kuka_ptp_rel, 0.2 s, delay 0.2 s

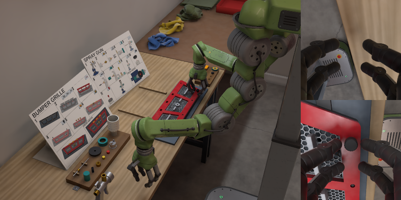R joints 13 -27 45 77 142 116 -51, 391 -267 61, 1 0 -100, -100 1 -1, 24, tips 19 -19 147, 18 21 146, -18 18 147, -18 -18 147. L joints 47 -9 37 77 131 133 -111, 346 481 117, 0 0 -100, 96 -27 0, 29, tips 18 23 146, 18 -23 146, -18 -23 146, -18 23 146. Torso joints 837. Base. Camera -100 1379 1209, 35 -74 -58, -91 -42 0

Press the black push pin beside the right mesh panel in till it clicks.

R: PTP_REL {A1 0.04, A2 -0.34, A3 0.59, A4 0.35, A5 -0.51, A6 0.92, A7 -0.56}
R: GRIP(20.9)
L: GRIP(29.6)
